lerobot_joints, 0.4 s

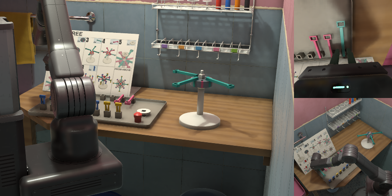R joints -85 52 68 -3 56 -141, 187 600 58, 5 5 -100, -74 67 0, 24. Torso joints 421. Base. Camera -300 -1208 609, 43 85 -31, 90 -45 1
{"j1.pos": -85.0, "j2.pos": 52.1, "j3.pos": 68.4, "j4.pos": -2.8, "j5.pos": 56.5, "j6.pos": -141.4, "grip.pos": 22, "t1.pos": 420.8, "forward.pos": 0.0, "left.pos": 0.0, "turn_left.pos": 0.0}

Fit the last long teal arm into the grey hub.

{"j1.pos": -85.0, "j2.pos": 53.4, "j3.pos": 68.6, "j4.pos": -2.9, "j5.pos": 54.9, "j6.pos": -141.2, "grip.pos": 22, "t1.pos": 420.8, "forward.pos": 0.1, "left.pos": -0.1, "turn_left.pos": 0.0}
